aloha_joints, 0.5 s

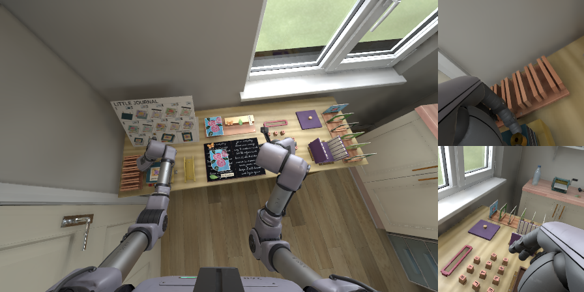R joints 4 -11 138 138 102 -118, 455 -232 1152, 42 8 -90, 18 -98 0, 96, tips 15 -12 123, 26 105 124, 5 106 125, -16 106 122, -40 102 103. L joints 13 3 67 -32 -93 111, 431 404 888, 0 0 -100, 34 -94 0, 3, tips 15 -33 124, 21 -58 125, 5 -44 64, -12 -41 57, -28 -39 52. Torso joints 715. Base. Camera 216 0 1722, 37 0 -93, 1 -100 0
[0.234, 0.053, 1.166, -0.556, -1.629, 1.931, 0.03, 0.015, -0.033, 0.124, 0.021, -0.058, 0.125, 0.005, -0.044, 0.064, -0.012, -0.041, 0.057, -0.028, -0.039, 0.052, 0.062, -0.184, 2.400, 2.407, 1.774, -2.059, 1.00, 0.015, -0.012, 0.123, 0.026, 0.105, 0.124, 0.005, 0.106, 0.125, -0.016, 0.106, 0.122, -0.040, 0.102, 0.103, 0.715, 0.000, 0.000, 0.000]

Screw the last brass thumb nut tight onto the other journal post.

[-0.006, 0.104, 1.448, -0.524, -1.218, 1.311, 0.00, 0.020, -0.066, 0.109, 0.019, -0.027, 0.108, 0.005, -0.044, 0.063, -0.012, -0.043, 0.056, -0.027, -0.039, 0.051, 0.061, -0.185, 2.401, 2.406, 1.772, -2.059, 1.00, 0.015, -0.012, 0.123, 0.026, 0.105, 0.124, 0.005, 0.106, 0.125, -0.016, 0.106, 0.122, -0.040, 0.102, 0.103, 0.715, 0.000, 0.000, 0.000]
